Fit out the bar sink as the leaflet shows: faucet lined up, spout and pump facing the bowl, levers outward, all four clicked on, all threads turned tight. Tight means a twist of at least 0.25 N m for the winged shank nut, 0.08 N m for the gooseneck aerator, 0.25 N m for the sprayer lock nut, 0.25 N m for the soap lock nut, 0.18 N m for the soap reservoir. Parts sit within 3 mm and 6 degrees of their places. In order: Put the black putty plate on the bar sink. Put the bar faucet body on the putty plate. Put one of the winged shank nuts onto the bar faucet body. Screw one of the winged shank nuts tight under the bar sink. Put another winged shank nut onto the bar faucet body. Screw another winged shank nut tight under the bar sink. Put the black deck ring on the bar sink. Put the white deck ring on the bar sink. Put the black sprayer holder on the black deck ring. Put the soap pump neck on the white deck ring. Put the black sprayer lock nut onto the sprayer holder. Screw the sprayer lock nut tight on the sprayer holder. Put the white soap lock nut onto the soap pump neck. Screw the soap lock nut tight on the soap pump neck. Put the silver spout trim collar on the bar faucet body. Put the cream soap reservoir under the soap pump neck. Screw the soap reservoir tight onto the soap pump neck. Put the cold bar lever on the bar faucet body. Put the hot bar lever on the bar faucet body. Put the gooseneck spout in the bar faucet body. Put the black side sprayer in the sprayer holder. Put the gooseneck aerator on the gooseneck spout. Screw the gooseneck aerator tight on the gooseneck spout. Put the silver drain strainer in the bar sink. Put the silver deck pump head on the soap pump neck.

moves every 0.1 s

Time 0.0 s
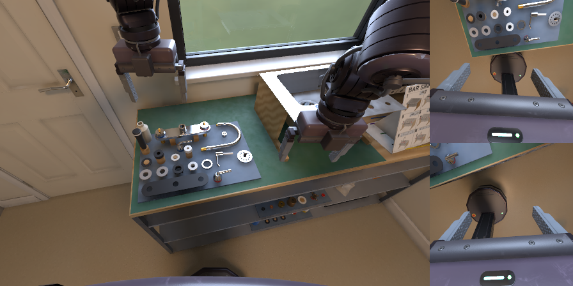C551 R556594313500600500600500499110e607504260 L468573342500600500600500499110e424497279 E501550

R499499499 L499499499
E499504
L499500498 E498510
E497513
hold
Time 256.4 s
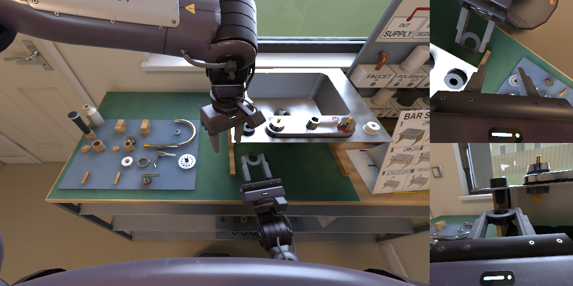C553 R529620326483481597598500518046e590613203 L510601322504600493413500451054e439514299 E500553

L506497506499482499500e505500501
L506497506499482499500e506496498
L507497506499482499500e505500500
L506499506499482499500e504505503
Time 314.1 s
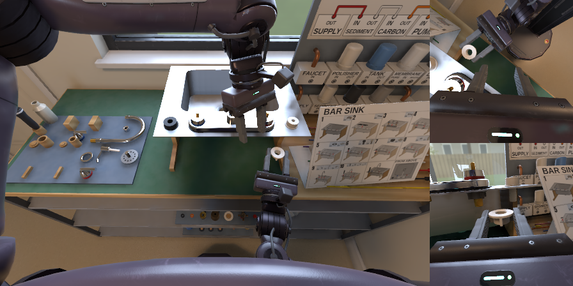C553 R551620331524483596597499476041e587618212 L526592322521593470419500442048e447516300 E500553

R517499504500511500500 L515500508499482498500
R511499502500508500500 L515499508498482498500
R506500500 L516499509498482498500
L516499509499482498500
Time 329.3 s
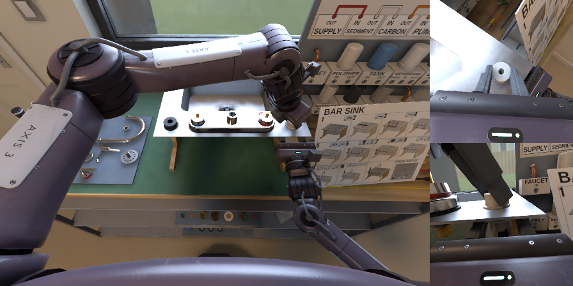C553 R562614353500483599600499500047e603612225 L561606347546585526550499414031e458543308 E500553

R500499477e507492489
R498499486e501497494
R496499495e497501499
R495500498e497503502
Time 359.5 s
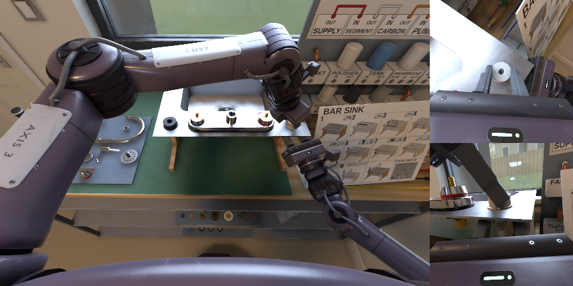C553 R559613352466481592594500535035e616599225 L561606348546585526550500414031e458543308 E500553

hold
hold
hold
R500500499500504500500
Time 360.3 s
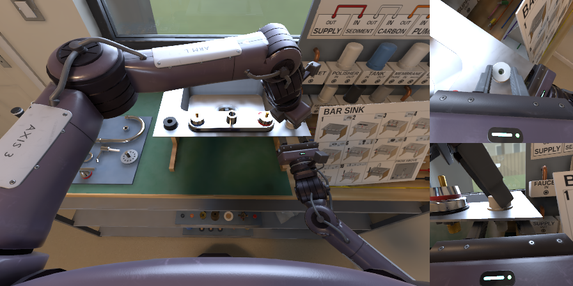C553 R560613353490481598600499510047e608608223 L561606348546585526550499414031e458543308 E500553

R503499499501518500500
R503499499500518500500
R502499499500518500500e465522506
R502500498500518500500
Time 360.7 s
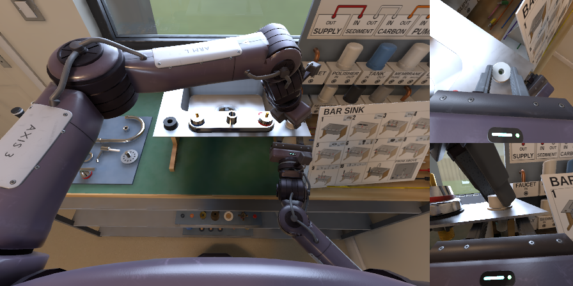C553 R561613352517480597598499482047e593618223 L561606348546585526550500414031e458543308 E500553

R503499498500518500500
R503499498500518500500
R502499498500518500500
R502499498500518500500
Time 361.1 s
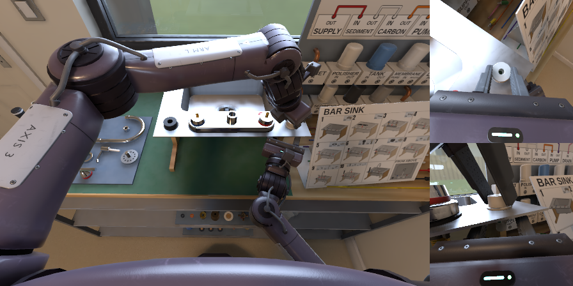C553 R563613352543481588590499456047e575626227 L561606348546585526550500414031e458543308 E500553

R502499497500518500500
R501499497500513501500
R500499498500506500500
hold
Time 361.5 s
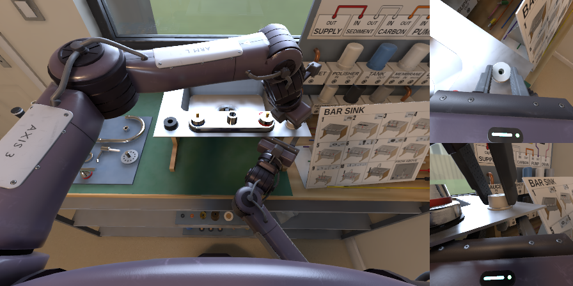C553 R564613351556481580582499443047e563628232 L561606347546585526550499414031e459543308 E500553

hold
R499499499501500500494
hold
hold
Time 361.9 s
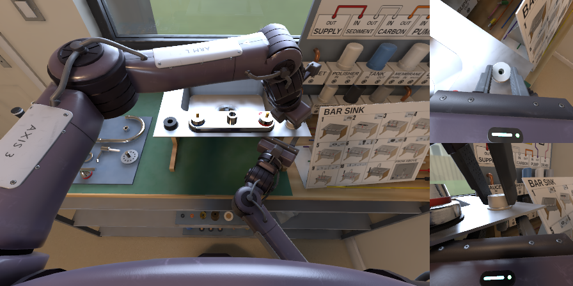C553 R564613351556480580582499442047e562628232 L561606347546585526550499414031e459543308 E500553

hold
R499499499500500500494
R499499499500500500494
hold
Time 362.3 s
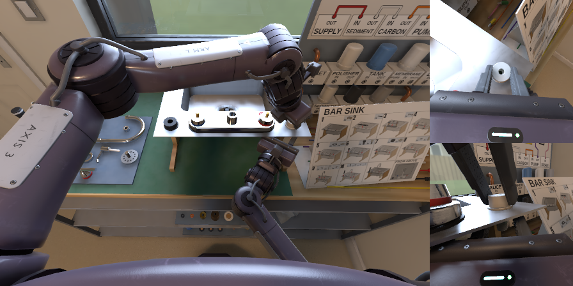C553 R564613351556480580582499442038e562628232 L561606347546585526550499414031e459543308 E500553

R500499499500500500494
hold
hold
R499499499500496500500
R498499500500488500500
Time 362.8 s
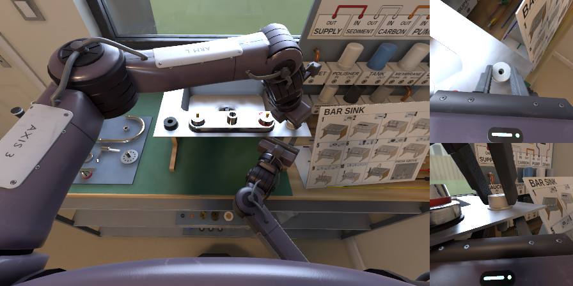C553 R564613351554481582584499445038e563628231 L562606347546585526550499414031e459543308 E500553

R497499500500482500500
R496499500500480500500
R495499498500480500500
R494499497501480500504e548483490
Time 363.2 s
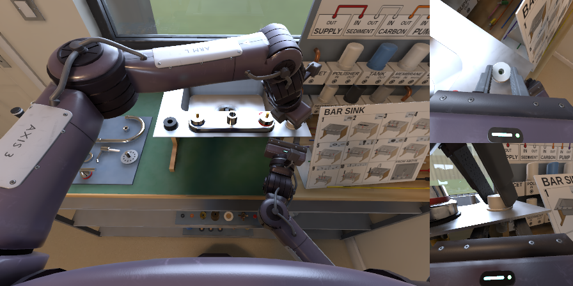C553 R563613353533481593594499467039e580624225 L561606347546585526550499414031e458543307 E500553

R495499496501484500500
R497499496500492499500
hold
hold
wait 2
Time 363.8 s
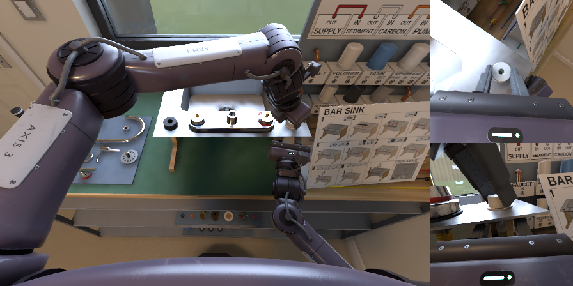C553 R562613352520481596598500480039e590620224 L561606347546585526550499414031e458543308 E500553

R498499497500495500500
R497499497500492500500
R498499498500494499500
hold
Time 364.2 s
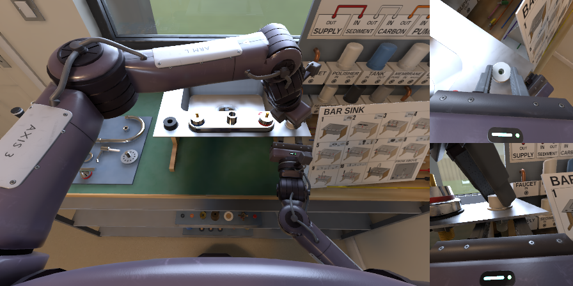C553 R561613353513481597599500486039e593618223 L561606347546585526550499414031e458543308 E500553

hold
R499499498500498500511 L499500499500500500515
hold
hold
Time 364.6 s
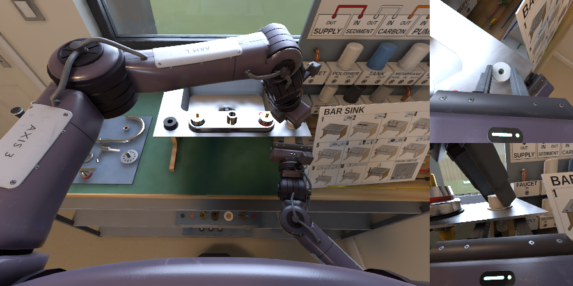C553 R561613352513481597599500487039e594618223 L561606347546585526550499414031e458543308 E500553

hold
hold
hold
R498500496 L499495499
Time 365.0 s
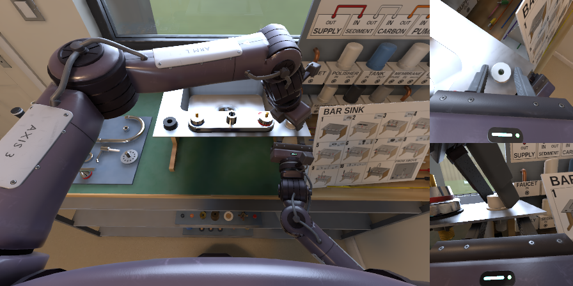C553 R561613352512481597599500488050e594617223 L561606348546585526550499414046e458543308 E500553

R497500491 L499489499
R497501484 L499482498
R496502477 L499476498
R494502473501499500500 L499476498
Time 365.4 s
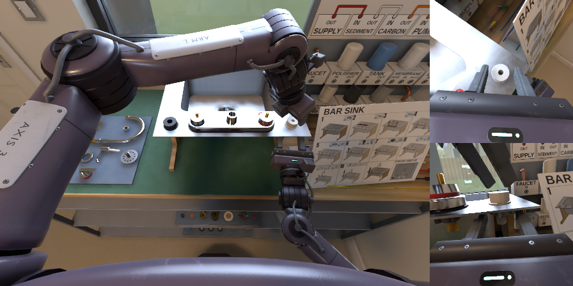C553 R560614346512481598599500488050e596615218 L561599347546585526550499414046e458539307 E500553

R491502472500497500500 L499480499
R485502473500493500500 L498488499
R480502474501489500500 L499494499
R476501476501485500500
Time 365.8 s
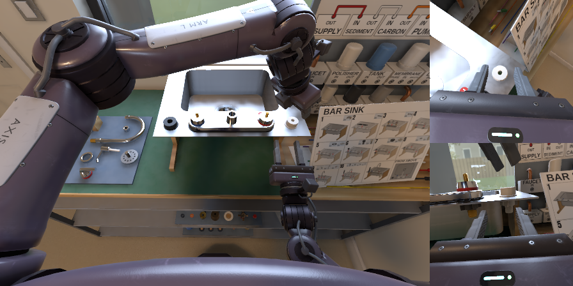C553 R555615334501481598600500498050e601609211 L561594348546585526550499414046e459537307 E500553

R473501476500483500500
R471500476500482500500
R470500476500481499500
R471501476501481499500
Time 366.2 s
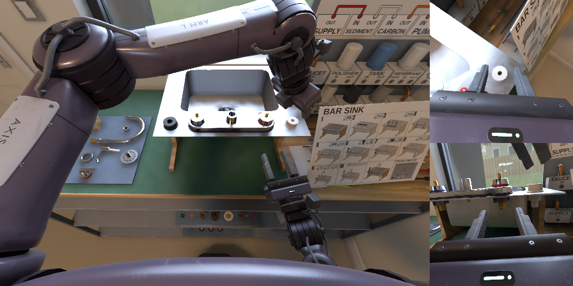C553 R542615324475481595597500526050e611599210 L561594348546585526550499414046e459537307 E500553

R471501475501481500500e520480511
R471500475500481500500
R472500475500481500500
R472501474500481500500
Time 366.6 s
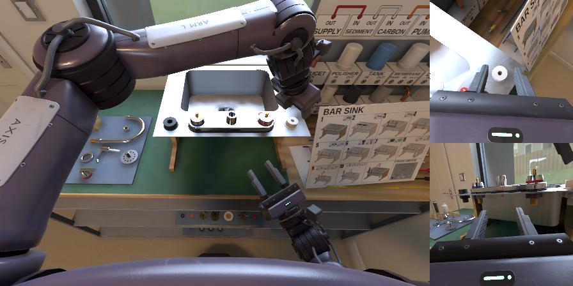C553 R530616313449481584585500552050e619591215 L561594348546585526550499414046e459537307 E500553

R471501473500481500500
R471501473500481500500
R473500474501481500500
R474500474501482500500
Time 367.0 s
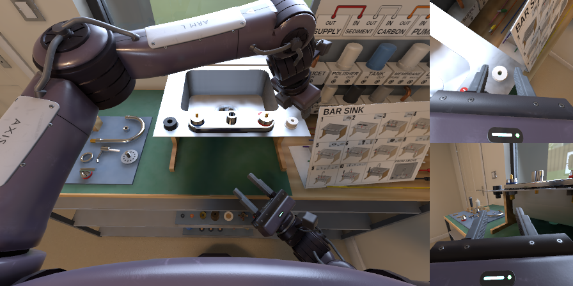C553 R518617301427480565567500575050e623587220 L561594348546585526550499414046e459537307 E500553

R475501475500483499500
R479501479500485499500
R484500484500489500500
R490500490500493500500
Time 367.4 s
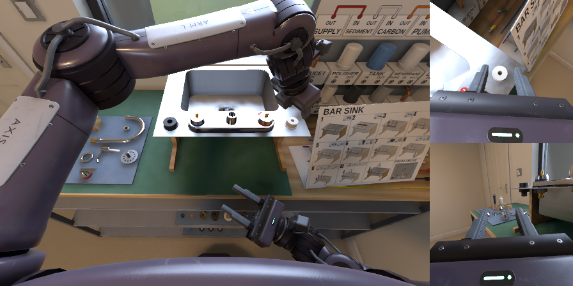C553 R509617292414481548549500587050e624587223 L561594348546585526550499414046e459537307 E500553

hold
R499500498
hold
R499499499
hold
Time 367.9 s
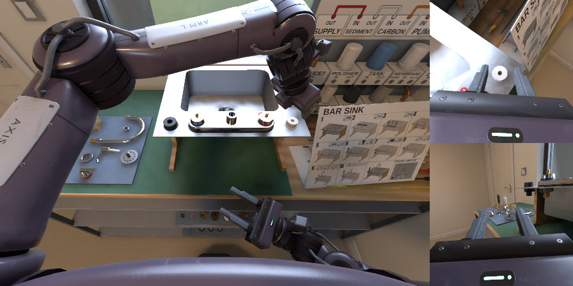C553 R508617291413481546547500588050e624587224 L561594348546585526550499414046e459537307 E500553

hold
L498499499
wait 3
L489498499500500500513
L477497499
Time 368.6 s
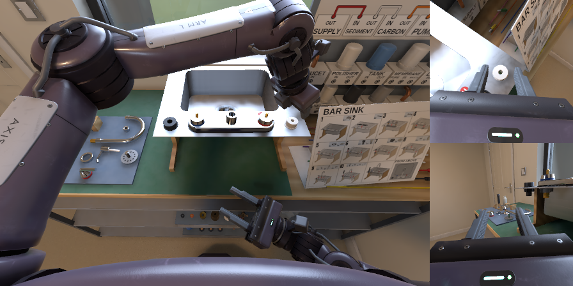C553 R508617291413481546547500588050e624587224 L561594348546585526550499414046e457537307 E500553

L465497499499500501500
L456496499499500502500
L450495500499500502500e459496499
L447496500499500502500
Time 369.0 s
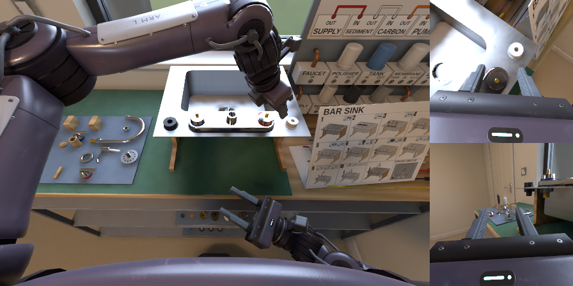C553 R508617291413481546547500588050e624587224 L541592348544586525550500414059e441536308 E500553

L446496499498500503500
L445496499498500503500
L445495500498500502500e460499489
L446495500498500502500e461490484
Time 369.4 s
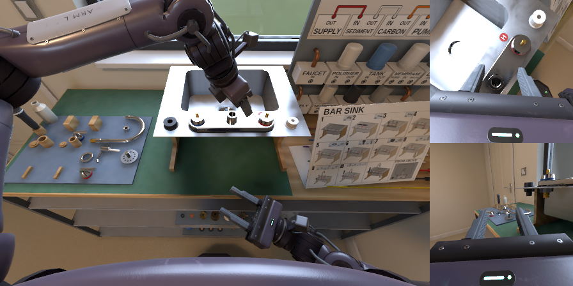C553 R508617291413481546547500588050e624586224 L517590348541588523551499414059e421536304 E500553

L446496499499500503500e464489482
L446495499499500503500e464496481
L446495500498500502500e467498480
L445496500498500502500e470493477
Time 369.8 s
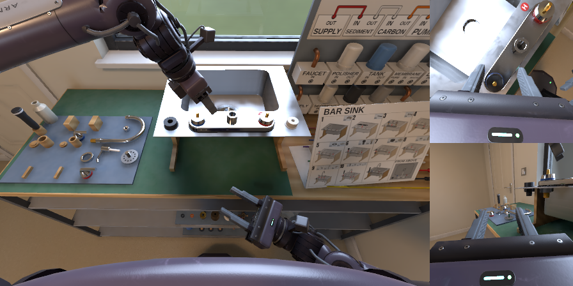C553 R509617291413481546547500588050e624586224 L494589348537590521551499414059e405533295 E500553

L446497500499500503500e472493476
L447498500499500503500e476494477
L448503499498501503500e478495477
L450509499e481501480
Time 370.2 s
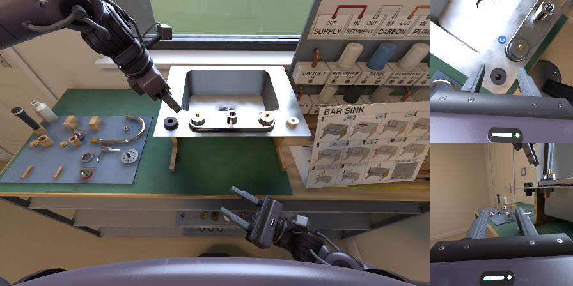C553 R509617291413481546547500588050e624586224 L470589349534592519550500413059e393530284 E500553

L452517500499500502500
L452523500499499503500
L453527500499499503500
L454528499498500503500
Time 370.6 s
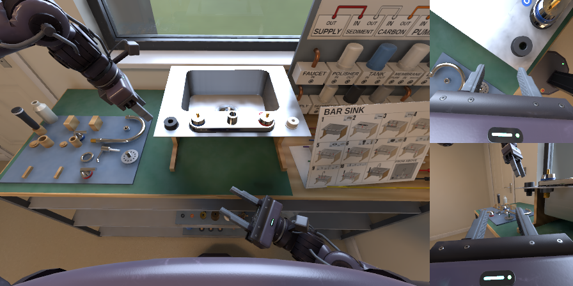C553 R509617292413481546547500588050e625586224 L449598349531593518550500414059e385536276 E500553

L454527499498500503500
L454527500499500503500e491508488
L455527500499500503500e492506489
L455526499
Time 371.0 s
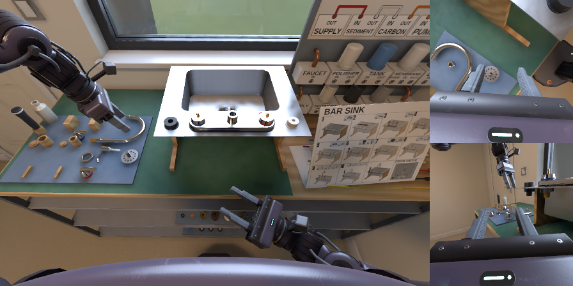C553 R509617292413481546547500588050e625586224 L428611349527595515550499413059e381540270 E500553

L455527500499500502500
L454528500499500503500
L454527500499500503500
L455526499499500503500
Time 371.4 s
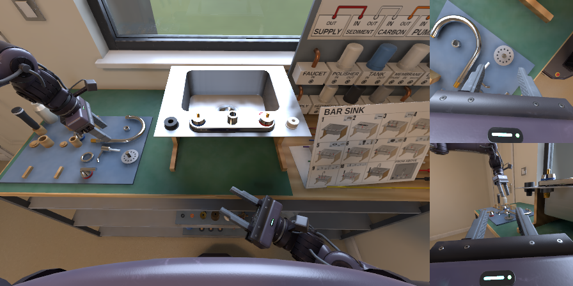C553 R509617292413481546547500588050e625587224 L408624350524596513550499413059e379544268 E500553

L455527499499499503500
L455527500499499503500
L456527500499500503500
L458526500
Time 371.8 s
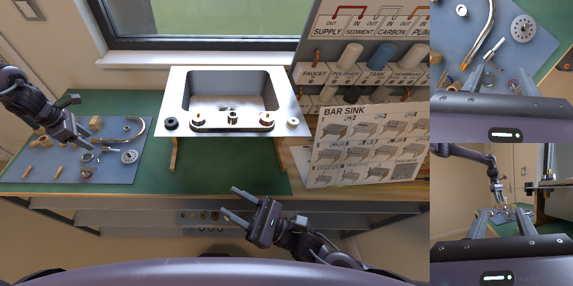C553 R509617292413481546547500588050e625587224 L387636350521597511550499413059e380548270 E500553

L464525499500500502500
L473522499500500503500
L484516499
L493511499
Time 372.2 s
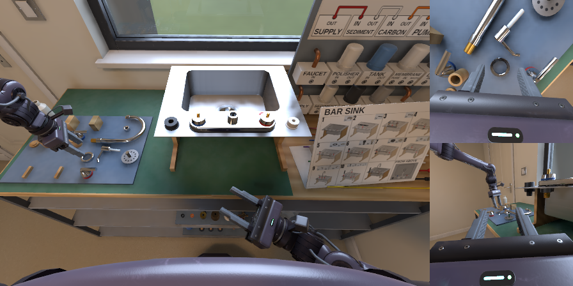C553 R509617291413481546547500588050e625586224 L375646350518598511550500413059e382552274 E500553

L498505499
L501500499500500500500
hold
L501499499
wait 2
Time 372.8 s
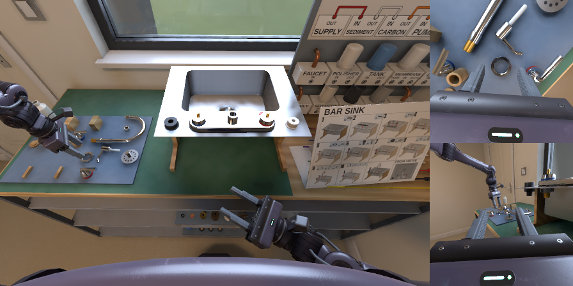C553 R509617291413481546547500588050e625586224 L374648350518598511550500413059e382553275 E500553

L501502499
L502506499
L502510500
L502513500500500501500
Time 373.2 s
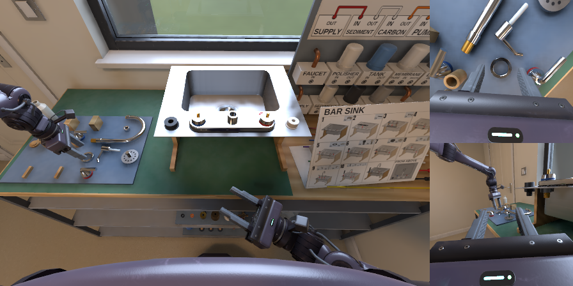C553 R509617292413481546547500588050e625587224 L374651350518598511550500413059e383554276 E500553

L502515499
L502515499
L501513499
L501510499
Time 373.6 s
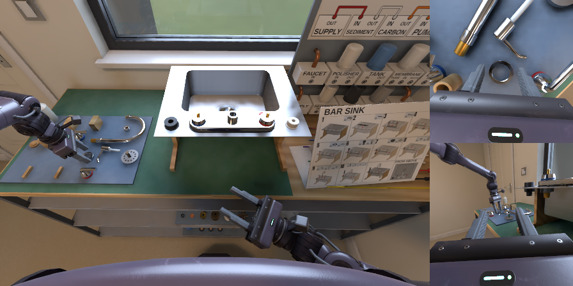C553 R509617291413481546547500588050e625587224 L375658350518598510550500413059e384557277 E500553

L501506499
L501503499
L501501499
Le502498503
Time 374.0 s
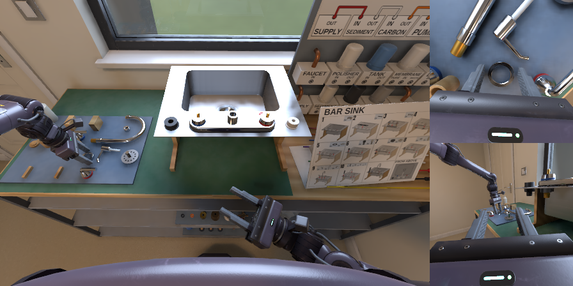C553 R509617291413481546547500588050e625586224 L375661350518598510550500413059e385558278 E500553

hold
L501498500500500500460
L501499499500499500460
L501499498500500500460
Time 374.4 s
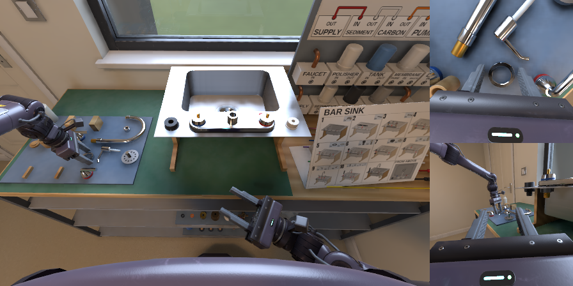C553 R509618291413481546547500588050e625587224 L375661350518598511550500414059e385558278 E500553

hold
L501499499500500500460
L501499499500500500490
L501499499500500500490
L501499499500500500490
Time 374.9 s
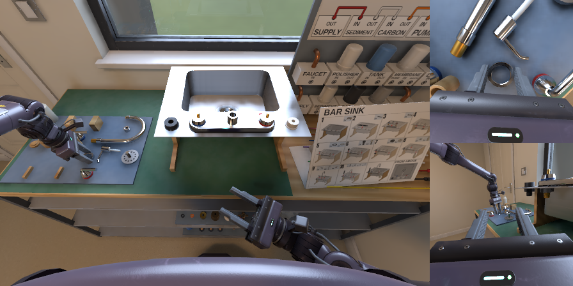C553 R509618291413481546547500588050e625587224 L375661350518598510550500413046e385558278 E500553

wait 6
L502498499
L503498499
hold
hold
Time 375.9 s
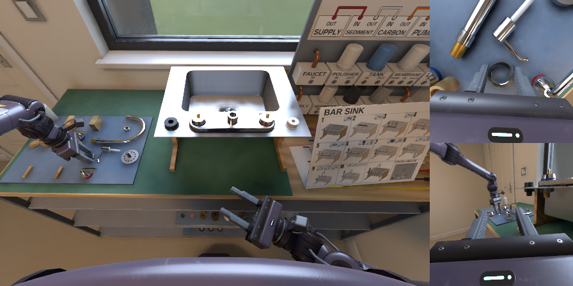C553 R509618291413481546547500588050e625587224 L375661350518598510550500413046e385558278 E500553

L501494499
L502487499
L507480499
L513473499
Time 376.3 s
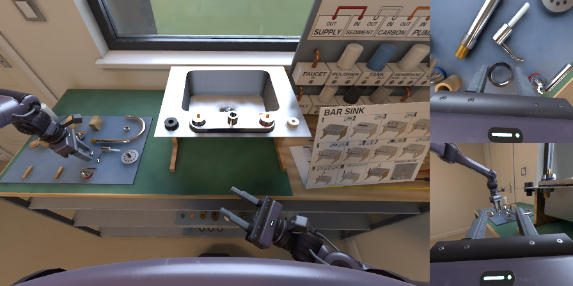C553 R509618291413481546547500588050e625587224 L377654350518598510550500414046e384556276 E500553

L521468499
L528466498
L534465498
L537464498
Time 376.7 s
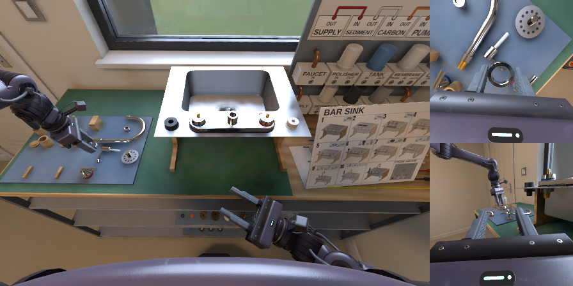C553 R509618291413481546547500588050e625587224 L390639350518598511550500414046e380550271 E500553

L539464498e501486499
L539464499
L539464499
L539464498
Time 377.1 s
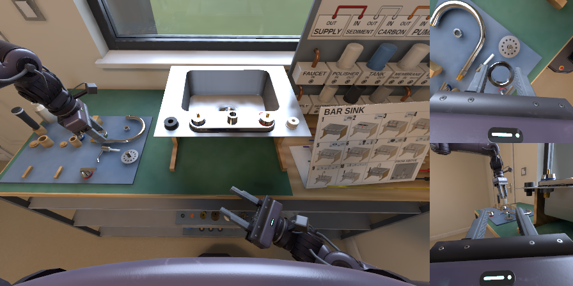C553 R509617292413481546547500588050e625587224 L407623350518598511550500414046e380544270 E500553

L539464498e507485508
L538464498e509478508
L538464498e512473509
L538464498e514471509
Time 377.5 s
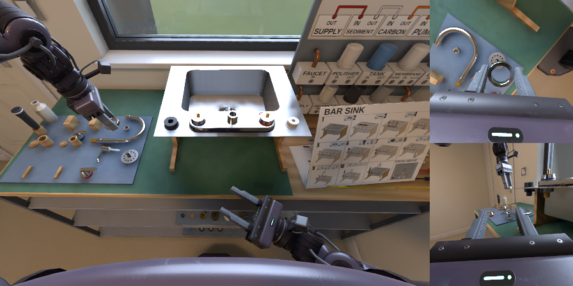C553 R509617291413481546547500588050e625586224 L422609349518598511550500414046e383535273 E500553

L538464498e516473510
L539465499e518473510
L539467498e520474510
L540469498e522474509
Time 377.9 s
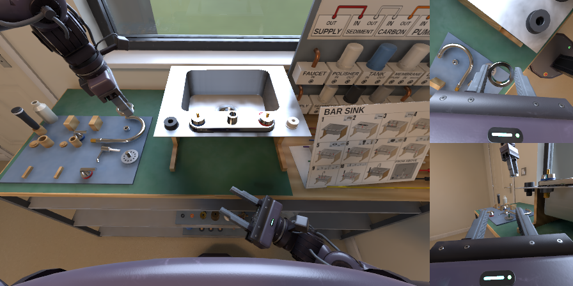C553 R509617291413481546547500588050e624586224 L441592349518598510550500414046e391523276 E500553

L543477498500500500500e523479512
L546484498e523485515
L548492498e524491518
L550497498e526494519
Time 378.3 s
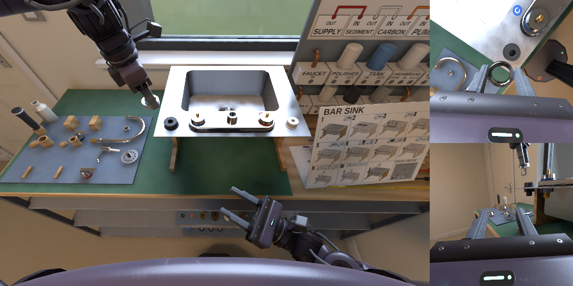C553 R509617292413481546547500588050e624587224 L462587349517598510550500414046e401516282 E500553

L551499498e529495520
L552499498e531496520
L552499498e533497519
L551499498e535498517
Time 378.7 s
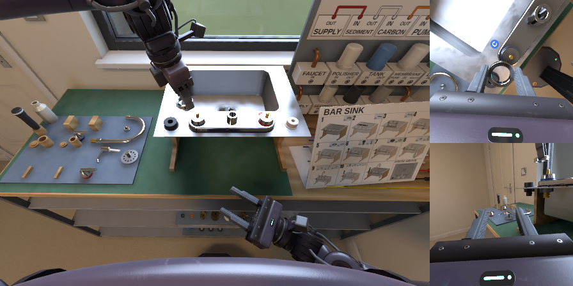C553 R509617291413481546547500588050e624587224 L485587348517598510550500414046e414514291 E500553

L550499498e538499516
L550500498e539500514
L548500498e540500512
L544502498e538502509
